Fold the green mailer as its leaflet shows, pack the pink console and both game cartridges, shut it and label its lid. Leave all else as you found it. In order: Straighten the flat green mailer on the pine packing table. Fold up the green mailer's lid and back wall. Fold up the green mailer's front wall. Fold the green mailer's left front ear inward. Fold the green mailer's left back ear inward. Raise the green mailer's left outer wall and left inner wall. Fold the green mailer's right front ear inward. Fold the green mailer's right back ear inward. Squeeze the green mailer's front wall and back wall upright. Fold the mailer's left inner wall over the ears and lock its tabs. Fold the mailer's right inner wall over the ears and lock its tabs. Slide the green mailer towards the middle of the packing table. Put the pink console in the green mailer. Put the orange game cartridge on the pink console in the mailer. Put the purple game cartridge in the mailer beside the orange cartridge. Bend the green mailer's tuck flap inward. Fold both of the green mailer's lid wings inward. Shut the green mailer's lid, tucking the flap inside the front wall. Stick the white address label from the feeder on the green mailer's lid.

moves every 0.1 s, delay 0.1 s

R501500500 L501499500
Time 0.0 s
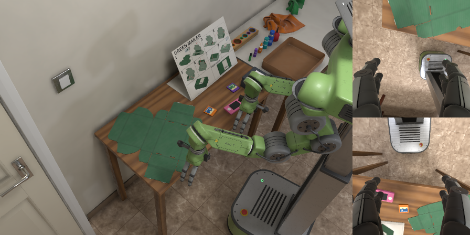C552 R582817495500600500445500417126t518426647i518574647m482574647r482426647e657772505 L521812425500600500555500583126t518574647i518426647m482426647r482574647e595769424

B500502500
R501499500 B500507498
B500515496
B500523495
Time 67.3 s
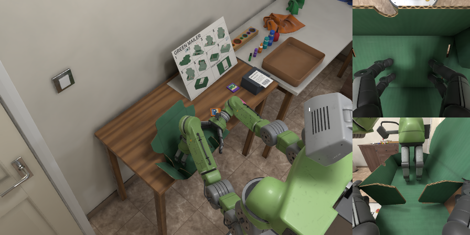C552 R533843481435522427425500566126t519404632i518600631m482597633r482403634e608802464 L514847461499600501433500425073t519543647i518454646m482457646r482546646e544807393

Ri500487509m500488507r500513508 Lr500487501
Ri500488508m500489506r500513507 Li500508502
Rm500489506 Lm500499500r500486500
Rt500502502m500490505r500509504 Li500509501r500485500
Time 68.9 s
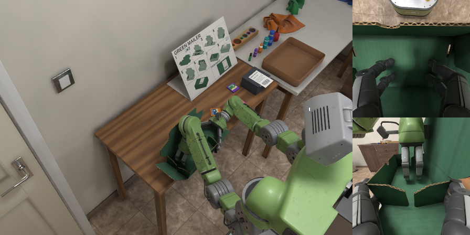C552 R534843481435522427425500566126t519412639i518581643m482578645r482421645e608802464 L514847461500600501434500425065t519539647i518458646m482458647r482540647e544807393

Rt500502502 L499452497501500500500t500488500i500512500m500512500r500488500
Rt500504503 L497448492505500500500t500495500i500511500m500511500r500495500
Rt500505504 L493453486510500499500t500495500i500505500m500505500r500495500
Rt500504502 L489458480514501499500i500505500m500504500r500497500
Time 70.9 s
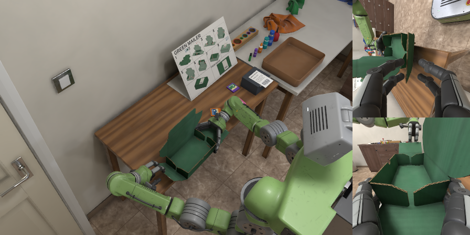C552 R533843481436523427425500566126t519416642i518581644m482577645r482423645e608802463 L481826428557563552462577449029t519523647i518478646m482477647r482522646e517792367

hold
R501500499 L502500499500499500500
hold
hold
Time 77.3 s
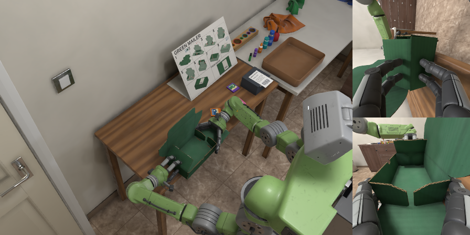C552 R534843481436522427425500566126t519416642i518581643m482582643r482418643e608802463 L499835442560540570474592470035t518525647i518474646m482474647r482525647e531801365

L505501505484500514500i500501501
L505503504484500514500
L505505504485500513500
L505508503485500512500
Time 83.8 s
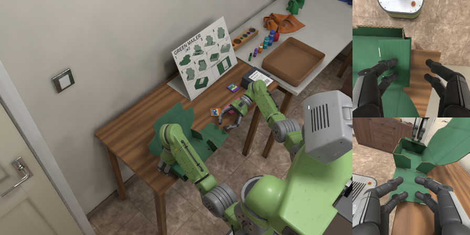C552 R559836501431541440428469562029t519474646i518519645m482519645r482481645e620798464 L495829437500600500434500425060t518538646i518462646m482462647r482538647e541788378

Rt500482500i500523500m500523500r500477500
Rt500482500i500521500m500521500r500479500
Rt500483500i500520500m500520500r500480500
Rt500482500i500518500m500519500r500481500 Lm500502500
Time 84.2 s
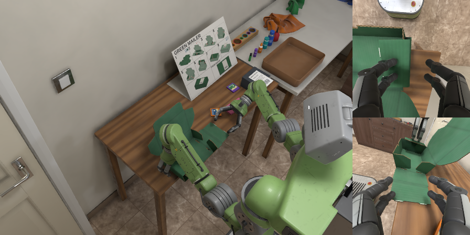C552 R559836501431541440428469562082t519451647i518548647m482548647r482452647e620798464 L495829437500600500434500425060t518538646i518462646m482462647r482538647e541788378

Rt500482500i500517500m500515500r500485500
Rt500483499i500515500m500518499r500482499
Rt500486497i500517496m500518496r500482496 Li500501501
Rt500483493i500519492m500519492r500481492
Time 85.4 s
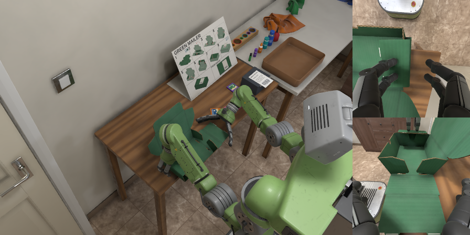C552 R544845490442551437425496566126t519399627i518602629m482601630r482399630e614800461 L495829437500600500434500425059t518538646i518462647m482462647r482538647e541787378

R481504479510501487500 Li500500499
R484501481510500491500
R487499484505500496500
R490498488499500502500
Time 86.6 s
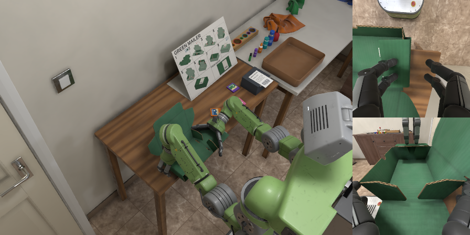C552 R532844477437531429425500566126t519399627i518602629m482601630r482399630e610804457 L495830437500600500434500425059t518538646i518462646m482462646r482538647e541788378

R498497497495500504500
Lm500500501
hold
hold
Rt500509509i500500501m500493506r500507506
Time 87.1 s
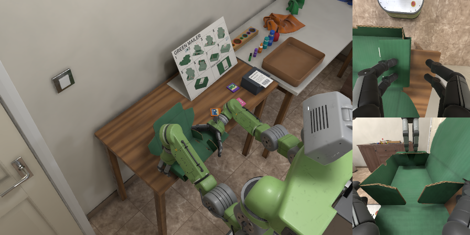C552 R531843476435523427425500567126t519399627i518603628m482601630r482399630e609804459 L495829437500600500434500425059t518538646i518462646m482462647r482538647e541788378

Rt500513512i500498502m500490508r500510508 Lm500499500
Ri500489509m500490508r500510508
Rt499510508i500488510m500489508r500511508
Rt499511507m500489507r500511507
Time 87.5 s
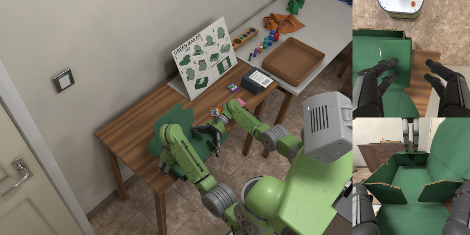C552 R531843476435523427425500567126t519410637i518600631m482592637r482408637e609804459 L495830437500600500434500425059t518538646i518462646m482463647r482538647e541788378

Rm500490506r500510506
Rt499503501
Rt500498499
Rm500496502
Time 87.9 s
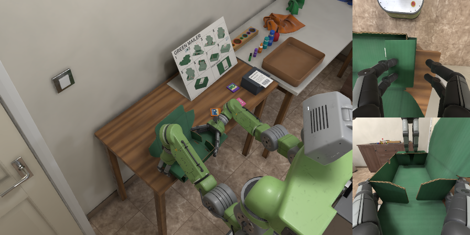C552 R531843476435523427425500567126t518416642i518595636m482582643r482418643e609804459 L495830437500600500434500425059t518538646i518462646m482462647r482538647e541788378

Lm500499500
hold
hold
L500502497506501494500t500495500i500505501m500506500r500494500
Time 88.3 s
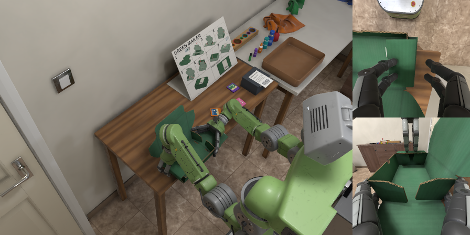C552 R531843476435523427425500567126t518414641i518594637m482580644r482419644e609804459 L495830437500600500434500425059t518538646i518462646m482462647r482538647e541788378

L500504496512502489500t500489500i500511501m500511500r500489500
Ri500497502m500500499 L499504495515502487500t500488500i500512500m500512500r500488500
Ri500495503 L499504496515501487500t500488500i500512500m500512500r500488500
Ri500493504m500501499 L499503497515500487500t500492500i500509500m500509500r500491500
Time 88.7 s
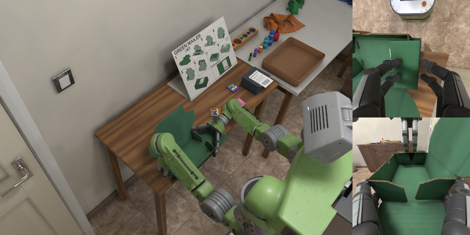C552 R531843476435523427425500567126t518414641i518593637m482580644r482419644e609804459 L495831436515598516434522428039t518527647i518472647m482472647r482528647e540789374

Rt500502501i500494504m500501500 L499503498515500487500t500494498i500510497m500510497r500491497
Ri500496503 L499503498515500486500e491507492
L500503499514500486500t500494499i500508498m500508498r500492498
L500503499514500487500
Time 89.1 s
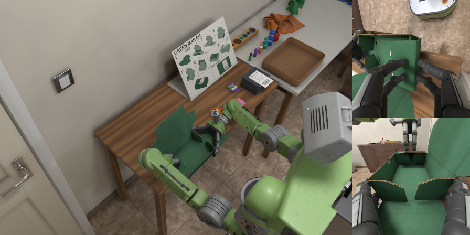C552 R531843476435523427426500567126t518414641i518590639m482581643r482419644e609805459 L495832436533587537441550436020t518519645i518483644m482482644r482518644e537792369

L500503498515500487500t500497500
L500503498515500487500t500497500i500504500m500504500r500496500
L500503499514500487500t500497500r500496500
L500503499514500487500t500503502i500495502m500495502r500505503
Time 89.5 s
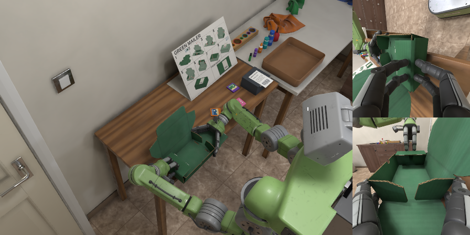C552 R531843476435523427426500567126t518414641i518590639m482581643r482419644e609805459 L496833436548569553453572449011t518515645i518488644m482487644r482513644e533794366

L500503498514500487500r500507503
L500501499509500492500t500504501r500508503
L501500499504500497500r500506501
hold
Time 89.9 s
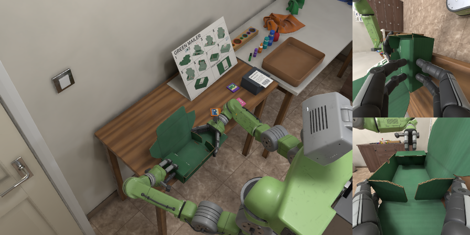C552 R531843476435523427426500567126t518414641i518590639m482581643r482419644e609805459 L495833436557552563465585462019t518518647i518483646m482483646r482519647e530796365

Lr500502500
Lr500499500
Lr500497499
L501499500
L501499500501500499500r500496499
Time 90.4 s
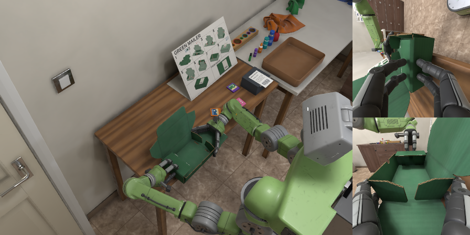C552 R531843476435523427425500567126t518414641i518590639m482581643r482419644e609805459 L496834436558552563465586462019t518518646i518482646m482482646r482521647e530796364

L500501499506500494500
R500499498 L499504498512500489500r500496499
R499499496 L499505498514500487500
R498499494 L500504498513500488500
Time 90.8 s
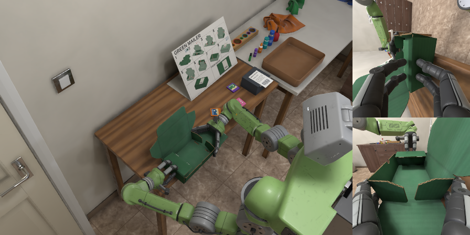C552 R531843476435523427426500567126t518414641i518590639m482581643r482419644e609805458 L495834436562538568474593472019t518518646i518482646m482482646r482518646e527797364

R498500493500501501500 L501502499508500493500r500498500
R498500493
R499500494500500500500
Rm500499501 Lr500499501
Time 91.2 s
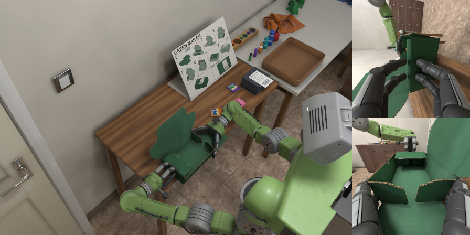C552 R530843474434522428427500568126t518414641i518592638m482581643r482419644e610806456 L495835435565526572483597481019t518518646i518482646m482482646r482517646e524798364

Rm500498501 L502499502500500500500
Rm500496502
Rt501498499i500497502m500491504r500505502 L503500501r500499501
Ri500498501m500488505
Rm500488505r500507503
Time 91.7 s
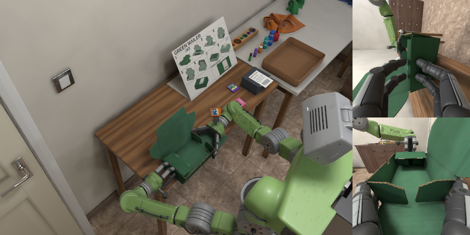C552 R530843474434522429427500568126t518413640i518592638m482580644r482420644e610806456 L495835435565526572483597481019t518518646i518482646m482482646r482517646e524798364

Rt500501500r500510504
Ri500497502m500490504r500513505 Lr500500501
R499499498r500515506 Lr500501501
hold
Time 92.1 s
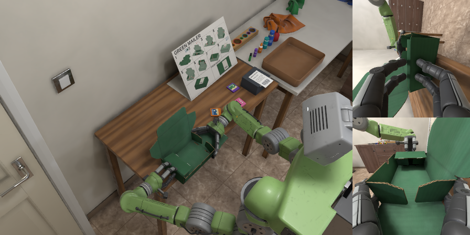C552 R530843474434522429427500568126t519413639i518592638m482579645r482421644e610806456 L495835435565526572483597481019t518518646i518482646m482482646r482516646e524798364

Lr500502502
hold
Lr500502502
hold
Lr500502501
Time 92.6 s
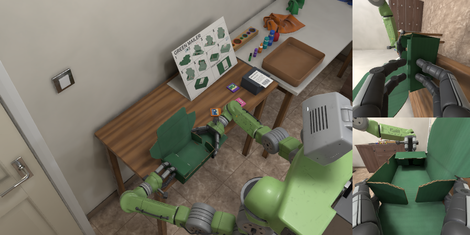C552 R530843474434523428427500568126t519413640i518592638m482579644r482422645e610806456 L495835435565526572483597481019t518518646i518482646m482482646r482517647e524798364

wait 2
R501499498
R502499499 Lr500502501
R502499500
R502499501
R502499501 Lr500503501
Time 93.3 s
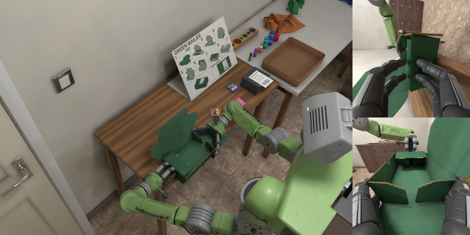C552 R531843474434523428426500568126t519413640i518591638m482579644r482423645e610806456 L495835435565526572483597481019t518518646i518482646m482482646r482517647e524798364

R502500501r500501500
hold
Rr500502501
Rr500506503 L501499500
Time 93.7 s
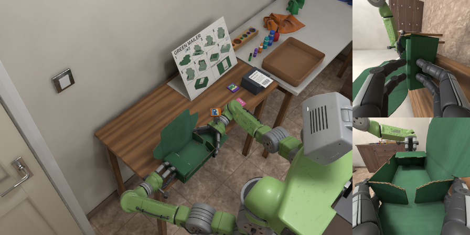C552 R531843475434522428426500568126t519413640i518589639m482578645r482421644e610806457 L495835436565526572483597481019t518518646i518482646m482482646r482519647e524798364

Rr500509504
Rr500512505 Lr500499500
Lr500499500
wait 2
Lr500499499
Rt500503502i500494503m500495502r500506502 Lr500498499
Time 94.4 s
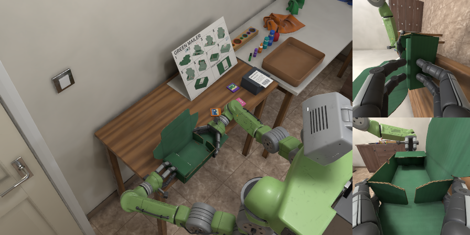C552 R531843475434523428426500568126t519413640i518589640m482577645r482422645e610806457 L495835436565526572483597481019t518518646i518482646m482482646r482520647e524798364

Rm500492503r500508503
Ri500493503m500489504
Ri500492504m500486505r500507503
Ri500490505m500486505
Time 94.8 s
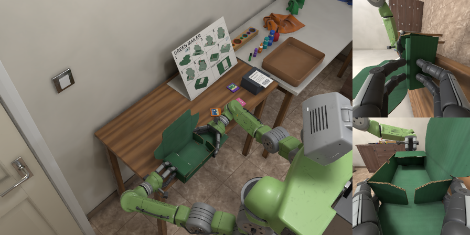C552 R531843475434522428426500568126t519415641i518584642m482577645r482422645e610806457 L495835436565526572483597481019t518518646i518482646m482482646r482519647e524798364

Ri500490505 Lr500498499
Rm500487505
Lr500498500
Ri500507496m500501499
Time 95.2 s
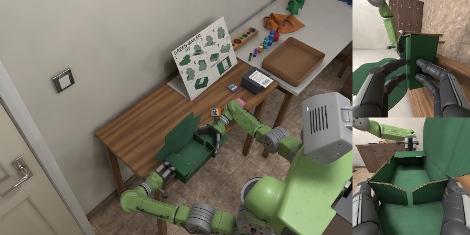C552 R531843475434522428426500568126t519416641i518577646m482573647r482421644e610806457 L495835436565526572483597481019t518518646i518482646m482482646r482518646e524798364

Ri500511494m500502499
Ri500511494m500502499
Ri500504498
Ri500497502m500495502
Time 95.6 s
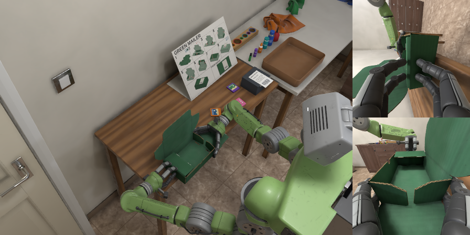C552 R531843475434523428426500567126t519416642i518586641m482577645r482422645e610806457 L495835436565526572483597481019t518518646i518482646m482482646r482517646e524798364

Ri500494504m500491504
hold
Lr500500501
Rm500497501
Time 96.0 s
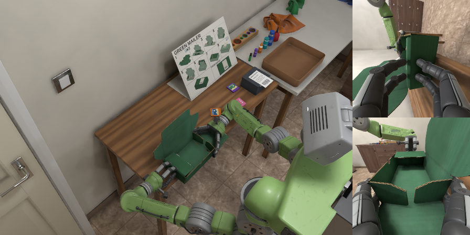C552 R531843475434522428426500567126t519416642i518585642m482577646r482422645e610806457 L495835436565526572483597481019t518518646i518482646m482482646r482517646e524798364

Rm500495502
R501499500i500498501m500493502 Lt500502500i500498500m500498500r500503500
R502499503m500490503 L504499503
R502499506500499500500m500489504 L506499506
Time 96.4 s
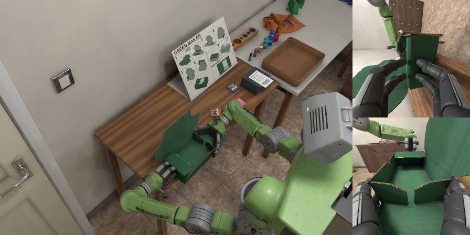C552 R531843475434522428426500568126t519416642i518584643m482576646r482422645e610806457 L495835436565526572483597481020t518518646i518482646m482482646r482518647e524798364

R503499507i500499501m500488505r500508503 L506499506r500503500
R503499508m500490504 L506499506500499500500r500503500
R503499508 L506499506
R503499506500499500500i500498501m500499500 L506499506
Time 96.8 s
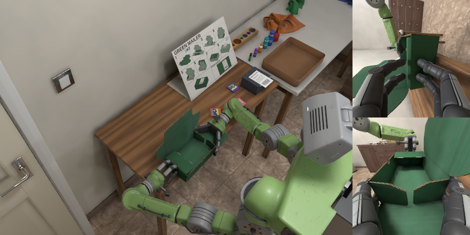C552 R532843478435522428426500567126t519416641i518583643m482574647r482421644e609804460 L497835438564526572483597480023t518520646i518480646m482480646r482519646e526799365

R502499504i500497501 L504502504499500501500
L502505501497500503500
Ri500497502m500496501 L502506501495500505500
Rm500494503r500507503 L502506501494500506500r500501501
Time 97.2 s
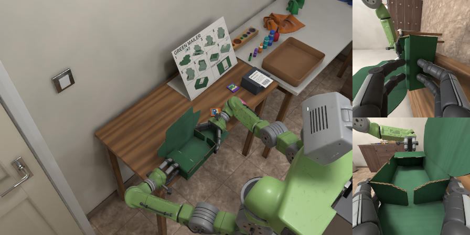C552 R533843481435522427425500566126t519416642i518582643m482576646r482422645e608803463 L498836440564529572481596478023t518520646i518480646m482480646r482521646e527800365

Rm500493504 L503509501493500506500
L503511500493500506500i500502500r500499500
L503513500493500505500i500505500m500505500
L502513500495500504500i500508499m500508499
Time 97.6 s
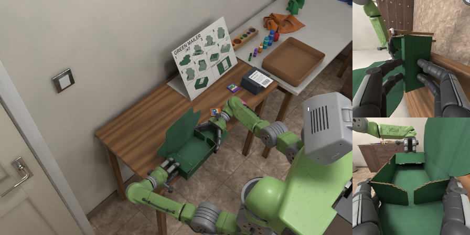C552 R533843481435522427425500566126t519416642i518584643m482577646r482423645e608803463 L499838441560540569473592470030t518520646i518474647m482474647r482522647e529800365

L502511499i500512498m500511498r500499500
Li500514497m500513497
Li500516497m500515497
Li500518496m500517496
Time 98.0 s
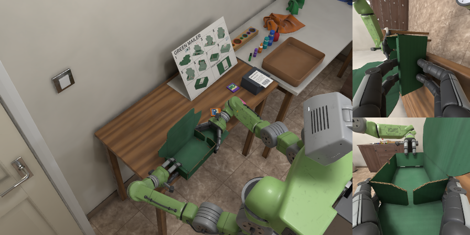C552 R533843481435522427425500567126t519416642i518582644m482576647r482422645e609803462 L499841441558545567469589467033t518520646i518471648m482472648r482520646e530800365

Li500519495m500518495
L501505498499501499500i500520494m500519495r500500501
Li500521494m500520494
Li500522493m500521494
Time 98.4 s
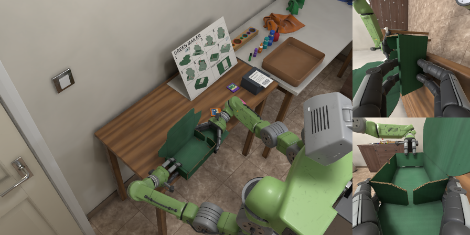C552 R533843481435522427425500567126t519416642i518582644m482576646r482422645e609803462 L499841441558546567469589466031t518520646i518472648m482473648r482521646e531800365

Li500523493m500522494r500499502
Li500524492m500522493
Lt500498499i500514495m500514495r500498500
L501506498498501500500i500515495m500515495r500496499
